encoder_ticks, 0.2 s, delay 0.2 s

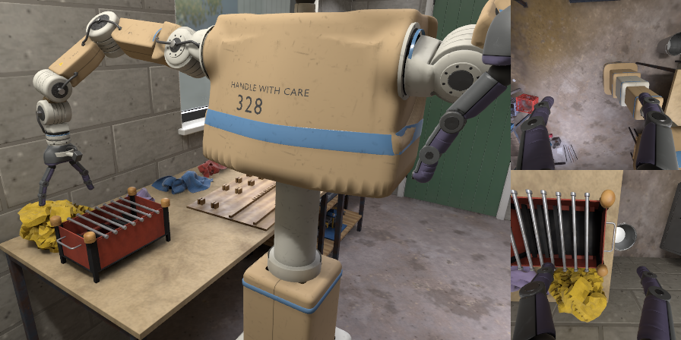R joints 21 102 -65 88 -46 13 85, 163 -657 244, 1 0 -100, 100 0 1, 126, tips 0 -73 147, 0 72 147. L joints 157 42 -135 110 -84 44 -129, 320 360 559, 0 0 -100, 0 -100 0, 126, tips 0 75 146, 0 -74 147. Torso joints 723. Base. Camera 678 335 672, -78 -52 -34, -56 83 1
2291,3210,1311,3054,1521,2190,3011,126,0,-73,147,0,72,147,3837,2526,512,3297,1094,2553,577,126,0,75,146,0,-74,147,723,0,0,2048

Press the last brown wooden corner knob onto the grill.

2325,3282,1256,3218,1561,2141,3090,126,0,-74,146,0,74,147,3836,2525,514,3297,1096,2553,579,126,0,75,146,0,-74,147,724,0,0,2048
